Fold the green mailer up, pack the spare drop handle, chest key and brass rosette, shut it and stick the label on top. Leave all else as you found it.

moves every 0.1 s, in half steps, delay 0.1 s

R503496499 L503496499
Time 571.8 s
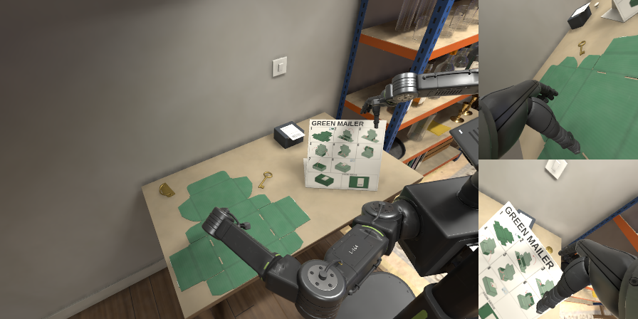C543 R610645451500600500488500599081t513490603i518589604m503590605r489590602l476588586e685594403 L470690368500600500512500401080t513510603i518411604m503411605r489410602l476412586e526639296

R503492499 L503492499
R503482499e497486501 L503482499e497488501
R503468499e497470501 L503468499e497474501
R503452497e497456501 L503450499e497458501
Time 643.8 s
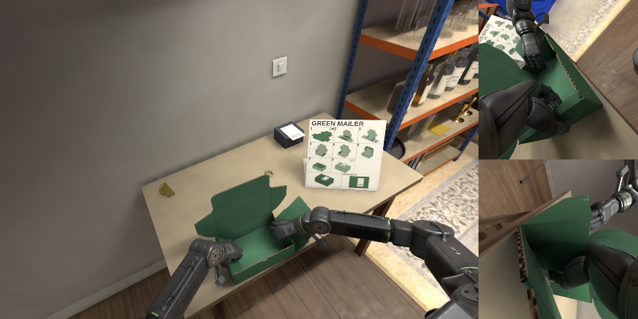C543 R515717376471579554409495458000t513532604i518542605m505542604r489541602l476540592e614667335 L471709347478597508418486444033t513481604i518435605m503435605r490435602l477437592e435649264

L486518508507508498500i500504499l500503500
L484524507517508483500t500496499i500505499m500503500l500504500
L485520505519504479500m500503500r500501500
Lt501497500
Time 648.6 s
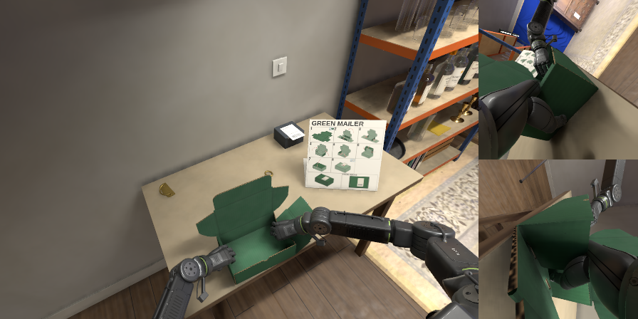C543 R515717376471578555409495459000t512532604i518543605m503541605r490540603l477540592e614667335 L469716349510593536413525458006t511470603i518452604m504450604r490446602l476442591e437662255

L509508504
L509514504
L509520504
L509526504r500502499
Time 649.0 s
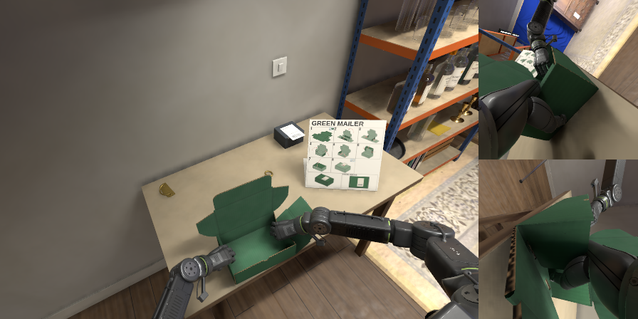C543 R515717376471578555409495459000t513532604i518543605m504541605r490540602l477540592e614667335 L469715349509593536413525458004t511469603i517453603m503451604r490448601l476442591e437662255

L509530504
L509534504
L509536504r500502500
hold
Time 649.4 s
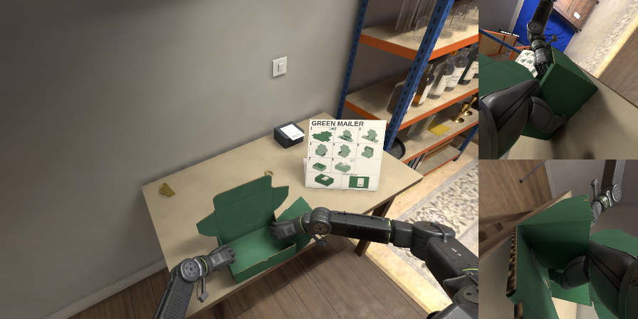C543 R515717376471578555409495459000t513532604i518543605m503541605r490540603l477540592e614667335 L469716349510593536413525457004t511469603i517453603m503451604r490449601l476442591e437662255

Rt505526487i497478487
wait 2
L509524504t505476489i500509497m500504499
L509516504t504480492i500507498m500503499
L509514504t504483493i500505498m500502499
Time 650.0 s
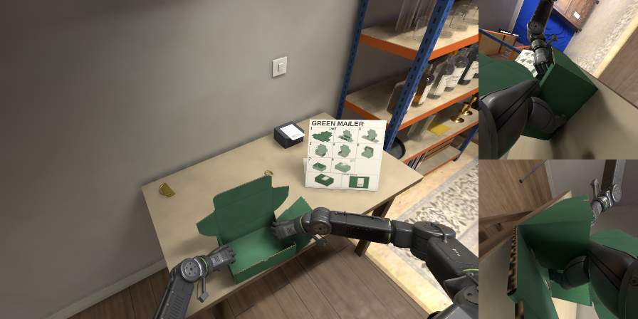C543 R515717376471578555409495459000t512532604i518543605m504541605r490540603l477539592e614667335 L469716349509593535413525457004t511469603i518453603m503451604r490449602l476442591e437662255

Lt504485494i499504498r500501500l501501500
Lt503486495i499503499m500501500
Lt503487496
Lt503487496i500502499
Lt503488496i500502499
L509512504t503488497
L509510504t503489497i500501500m501500500
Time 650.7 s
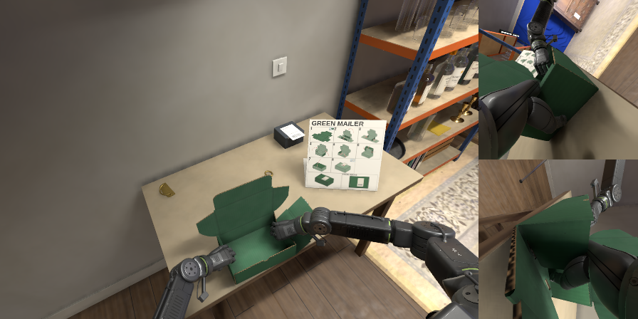C543 R515717376471578555409495459000t512532604i518543605m504541604r490540602l477539592e614667335 L469716349510593536413526458006t511470603i517453603m503451604r490449602l476442591e437662255

L509506504t503490497
L507504503t502492498
L507502503t500497500i500501500m499500500
L506498502t499500500i500500499m499500500r500499500l500499500
L506496502t500501500i500499500m499499500r500498500l500498500
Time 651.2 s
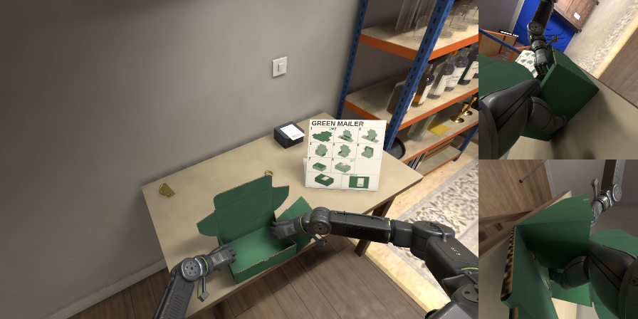C543 R515717376471578555409495459000t512532604i518543605m504541604r490540602l477539591e615667335 L469715349510593535413525458008t511472604i517452604m503451604r490449602l476443591e437662255

L506494502t500498500i500500499m500501500r500500499l499500500
L504492501t500498499i499500500m500499500r500499500l500499500
L503492499t500501499i500497500m500497500r500497500l500496500
L503492499t501505499i500491501m500491500r500492501l501494500
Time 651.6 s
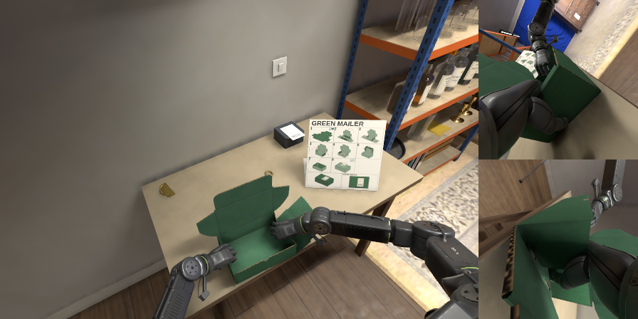C543 R515717376471579555409495459000t512532604i518543605m504541604r490540602l477539591e615667335 L470715350510593535413526458012t511475604i517451604m503449605r490448602l476442591e437662255

Lt501506500i501489501m500489500l501496500
Lt502506500i501489501m501490500l501500500
Lt501503501i501492501m501495500
Li500496500m500501500
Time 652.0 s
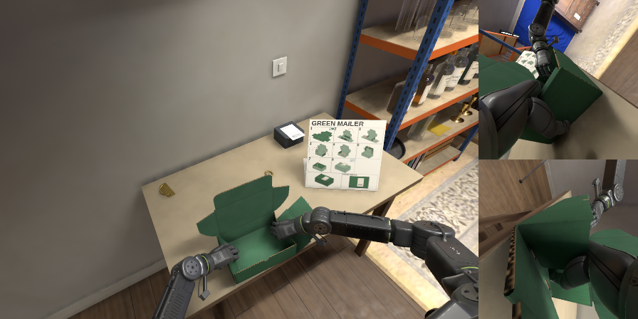C543 R515717376471579555409495459000t512532604i518543605m504541604r490540602l477539591e615667335 L470714350510593536413526458031t512481604i518438605m503438605r490439603l477437591e437662255

Rt504525488i497478486l501499500 Lt500499500i500502500
Lt500499500i500505500m500503500
Lr500502499
Lm500503500
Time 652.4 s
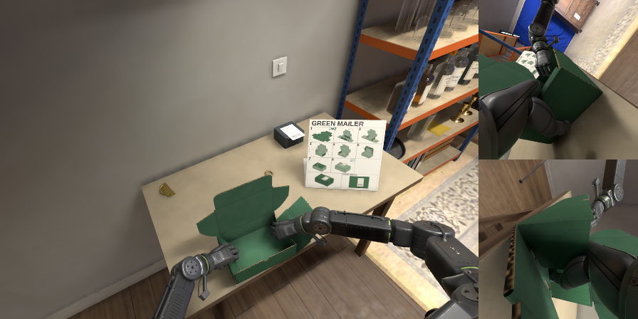C543 R515717376471579555409495459000t512532604i518543605m504541604r490540602l477539592e615667335 L470714349510593536413526458030t513481604i518439605m503439605r490439603l477438591e437662255

hold
hold
hold
Lt500496500i500506500m500501500r500499500l500505500
Lm501500500
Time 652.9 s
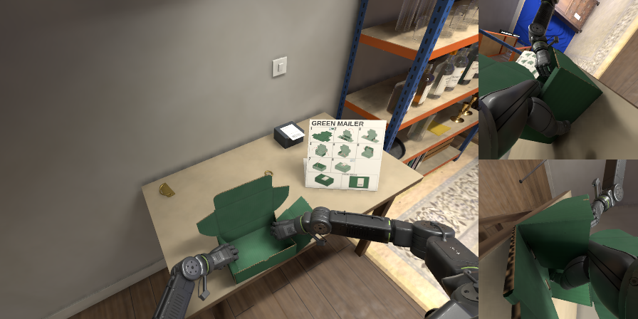C543 R515717376471579555409495459000t512532604i518543605m504541604r490540602l477539592e615667335 L470714349510593536413526458028t513481604i518440606m503440605r490440602l477438591e437662255

Lt500496500i500501500m500499500l500505500
Lt500496500m500499500l500505500
Lt500496500l500500501
Lt500499500i500503500m500501500
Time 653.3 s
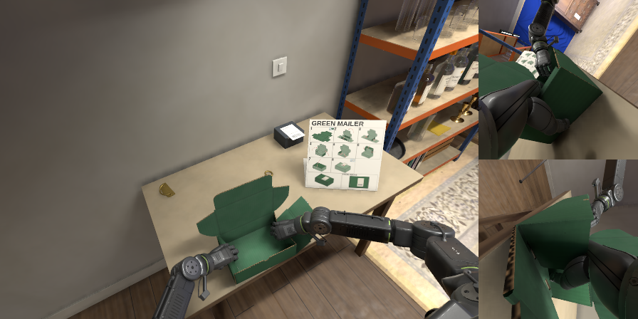C543 R515717376471579555409495459000t512532604i518543605m504541604r490540602l477539592e615667335 L470714349510593536413526458024t513477604i518442606m504440605r490439602l477443592e437662255

Lt500498499i500504499l500501500
Lt500498499i500505499m500502500
Lt500497499
hold
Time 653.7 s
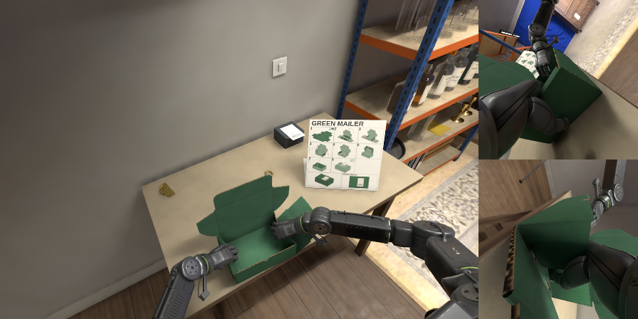C543 R515717376471579555409495459000t512532604i518543605m504541604r490540602l477539592e615667335 L470714349510593536413526458022t513477604i518444605m503441605r490439602l477443592e437662255

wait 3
L501496498
hold
hold
L496498499502500501500t501495499m500501500
L494498500t501487497i499507499m500503499r500501500l500502500
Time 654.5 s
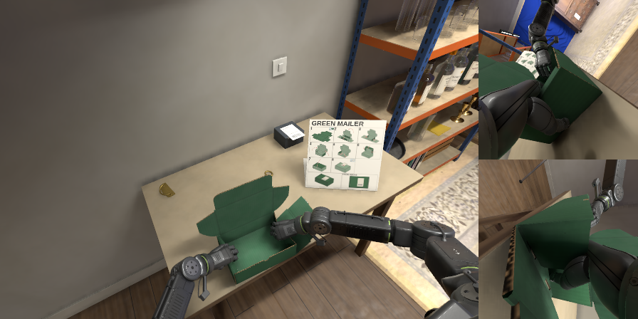C543 R515717376471579555409495459000t512532604i518543605m504541604r490540602l477539592e615667335 L470714349510593536413526458021t513476604i518444605m503442605r490439602l477443592e437662254

Lt502478492i499512497m500506498r500502500
L496496499t502477491i499513496m500506498r500503500l500503499
Lt502478491i499510496m500506498l500504499
Li500507498r500503500
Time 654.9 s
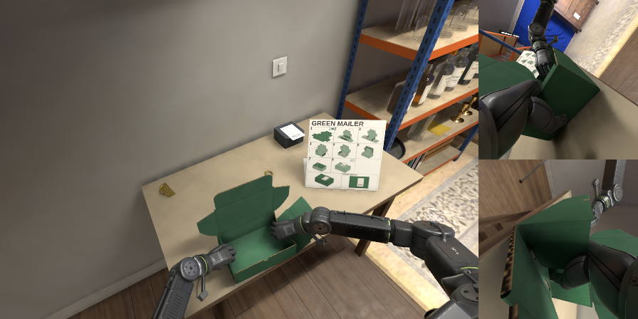C543 R515717376471579555409495459000t512532604i518543605m504541604r490540602l477539592e615667335 L469714349510593536413525458007t513469603i517452604m503447603r490441602l477444592e437662254

hold
Rt503525488i497477486l501499499 Lt502479491i500507498m500502500r500503500
Li499508497m500503500
Lr500503499
Lm500503499
Lt502478490r500502500
Li500508497
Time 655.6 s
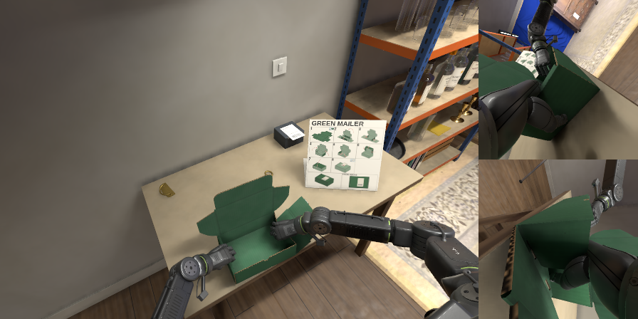C543 R515717376471579555409495459000t512532604i518543605m504541604r490540602l477539591e615667335 L469714349509593536413525458005t513469603i517453604m503450603r490447601l477445591e437662254

L502498501r500501500
L502504501r500502500
L504510500
L504514500l500503500
L504520500r500502500
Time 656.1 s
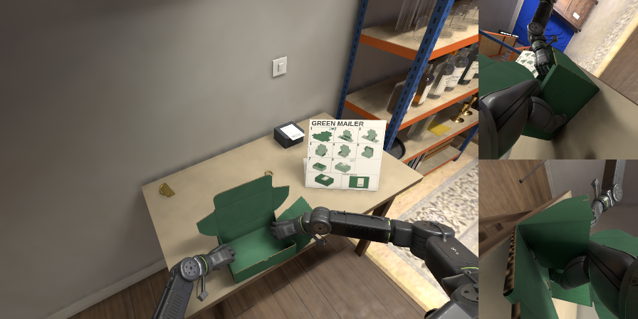C543 R515717376471579555409495459000t512532604i518543605m504541604r490540602l477539591e615667335 L469715349509593536413525458005t512469603i517453604m503450603r490448602l476445591e437662254

L506524500t503479491
L506528502t503478490i500510496r500502499l501502500
L506532502r500503499
L506536502
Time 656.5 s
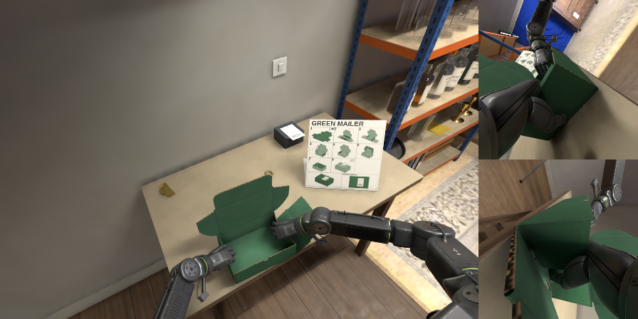C543 R515717376471579555409495459000t512532604i518543605m504541604r490540602l477539591e614667335 L469715349509593537413525458004t512469603i518453604m503450603r490448602l475444592e437663255

Li499510496r500502500l502502500
L506536502499500497500
Ll502502500
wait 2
L504522501
L504510500r501503499l502502500e502504501
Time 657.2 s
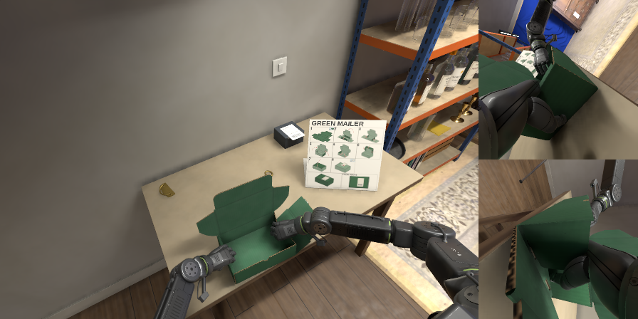C543 R515717376471579555409495459000t512532604i518543605m504541604r490540602l477539591e614667335 L469716349509593537413525458004t511469603i517453604m503450603r489449602l475443592e438663255

L502498501e498498499
L503490499
L504488501495496509500
L506490502488492519500
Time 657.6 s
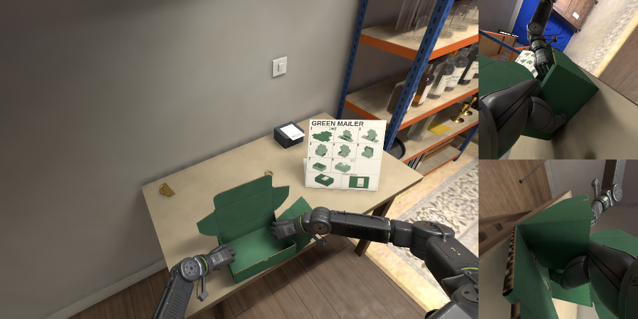C543 R515717376471579554409495459000t512532604i518543605m504541604r490540602l477539591e615667335 L469715349509593536413524458005t512469603i518453604m503450604r490448602l476443592e437662255

L506494502488492521500
L506502500491494518500
L504508500494496510500
Rm500495497l501500500 L504512500
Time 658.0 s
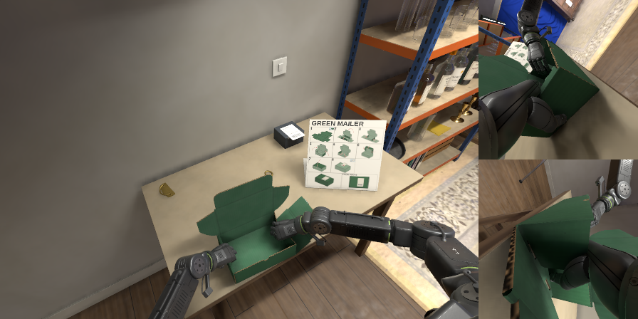C543 R515717376471579555409495459000t512532604i518543605m504541604r490540602l477539591e615667335 L469715349496595529412510453004t512468603i518453604m503450603r490449602l477445592e435657257

L503514499
L503520499
L503524499
Rm501496498l499500500 L503526499
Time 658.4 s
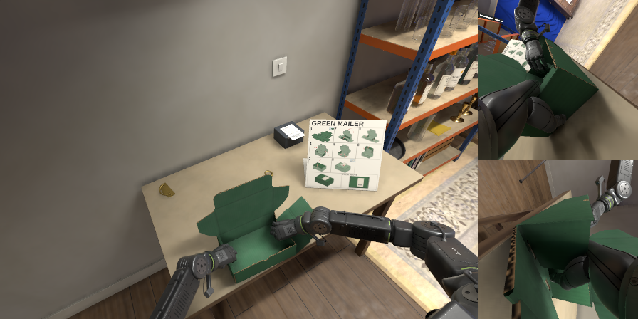C543 R515717376471579555409495459000t512532604i518543605m503541604r490540602l478539591e615667335 L469716349495595529413510452004t511468603i517453604m503450603r490449602l477445592e435657257

hold
hold
hold
Rt502513495i499488494m500498499
Rt500499500i500499500m499500500 L502522501
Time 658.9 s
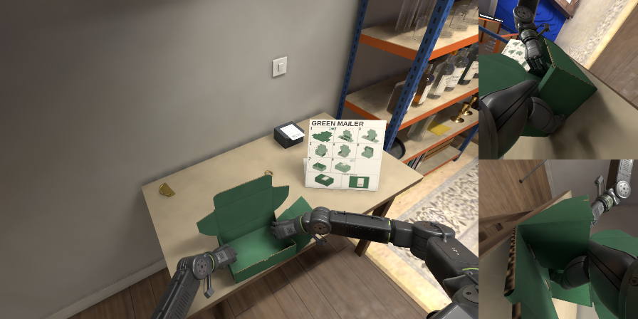C543 R515717376471579555409495459000t512532604i518543605m503541604r490540602l477539591e614667335 L469716349495595529413510452004t510468602i517453604m503450603r490449602l477445592e436658258

Ri500501500m500501500r500501500l500501500
Rt499500499i498503500m500503500r500503500l500502500
Rt500500499i499503500m500503500r500504500l500503500
Ri499503500
